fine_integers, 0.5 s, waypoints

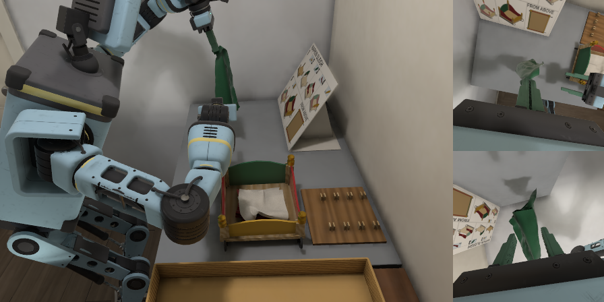R 491 19 990, 20 90 -38, -98 22 0, 50. L 517 175 1141, 26 -5 -96, -22 -98 -1, 2. Base. Camera 351 -964 1527, 12 81 -58, 98 -20 -7
49128,1881,99001,-12893,16188,8670,4983,51705,17522,114073,30712,-3411,4216,183,0,0,0

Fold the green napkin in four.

49126,1884,99004,-12897,16187,8667,4983,51704,17520,114079,30713,-3404,4219,82,4,3,0
